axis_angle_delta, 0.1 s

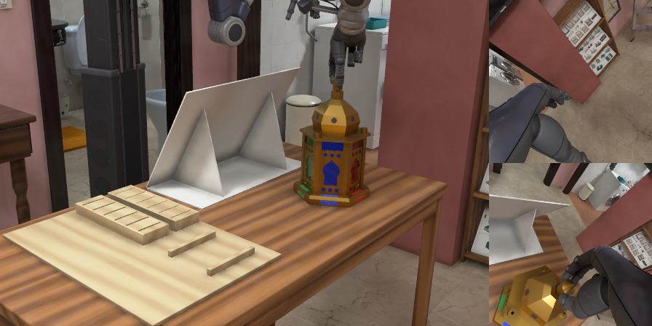R 590 -70 282, 0 0 -100, -41 91 0, 19, tips 15 30 124, 24 64 126, 6 65 125, -10 40 64, -21 39 58. L 244 549 354, 0 0 -100, -50 -86 0, 96, tips 15 12 123, 21 -106 124, 4 -106 125, -13 -107 122, -28 -104 102. Base. Camera 1036 -1378 553, -44 84 -33, 88 47 1

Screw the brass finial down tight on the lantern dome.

right position: -0.1 0.0 -0.1; rotation: -0.02 -0.04 -1.00 15.5; gripper: 0.4; thumb: 0.1 1.2 -0.3; index: -0.1 -0.8 -0.2; middle: 0.0 -0.6 -0.2; ring: 0.0 0.0 -0.3; little: 0.1 0.0 -0.3
left position: 0.0 0.0 0.0
base: 0.0 0.0 0.0
